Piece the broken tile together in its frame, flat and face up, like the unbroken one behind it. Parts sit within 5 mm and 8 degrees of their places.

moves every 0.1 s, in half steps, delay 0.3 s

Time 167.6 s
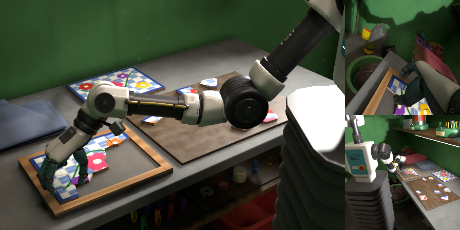C530 R434672472495600497417495445056t515511624i524581625m506581625r490541561l478540555e534627484

Rr500499503l501500502
Rr500500502l500500502
R506494511500502500500t500498500i500503500m500503500
R517490536r500501501l500500502
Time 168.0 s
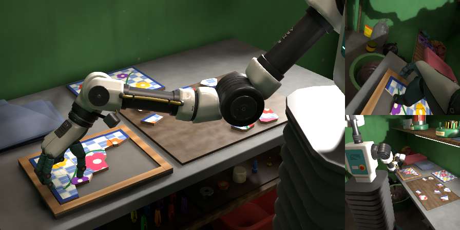C530 R434671472497600498417497445055t515511624i524581625m506581625r490539564l479539557e533627484

R528488569500506500500r500501501
R539488600500508500500
R545492616501508498500
R547494621501508498500
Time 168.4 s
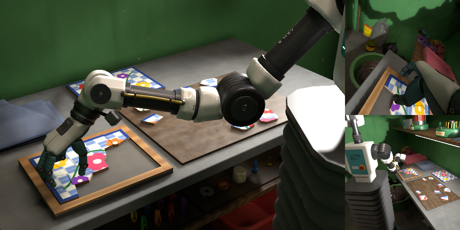C530 R436670478497600498416497446059t515510624i524584625m506584625r490540565l479539559e536629489

R546496619501510498500
R546496619501510498500
R545498616501510498500
R546498619500510500500
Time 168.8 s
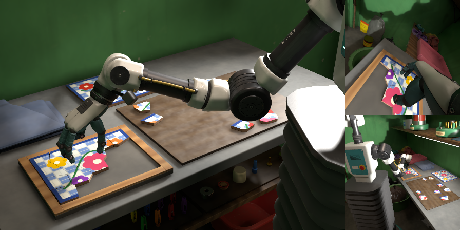C530 R444669502497600499413497451060t515509624i524584625m506584625r490540566l479539560e544633509

R547500621500508500500
R545500621501508498500
R545502621501510498500
R546502619501510498500
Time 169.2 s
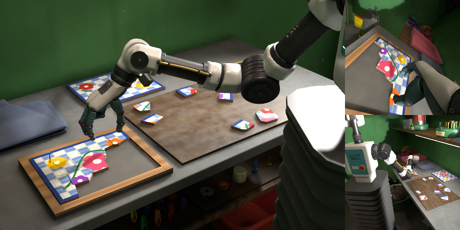C530 R454670531498600499409498458060t515509624i524584625m506584625r490540566l479539560e555631530

R546504617501510498500
R546504619502510501500
R542506608502508501500
R535506592500506500500
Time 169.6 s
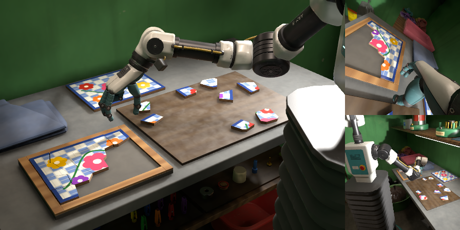C530 R462671554500600500407499464060t515509624i524584625m506584625r490540566l479539560e563621548

R526506570501506498500
R518506548
R509504524
R506500507
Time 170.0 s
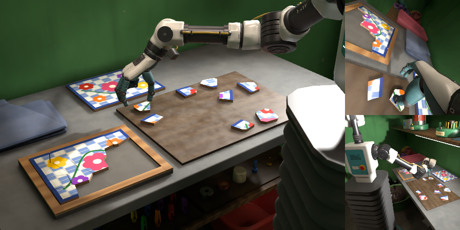C530 R471673577500600500405500470060t515509624i524584625m506584625r490540566l479539560e567613557

hold
hold
hold
hold
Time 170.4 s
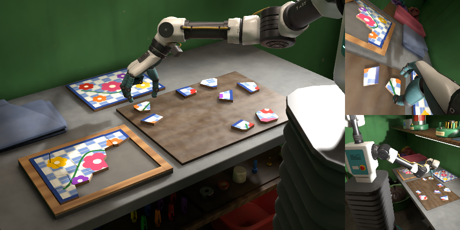C530 R472674580500600500404500470060t515509624i524584625m506584625r490540566l479539560e567612557

hold
hold
R500496496
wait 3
R503518499
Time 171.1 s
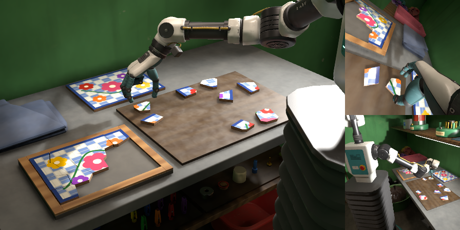C530 R472674580500600500405500470060t515509624i524584625m506584625r490540566l479539560e566612557

R503538499
R502540496
R500524496
R502510496
hold
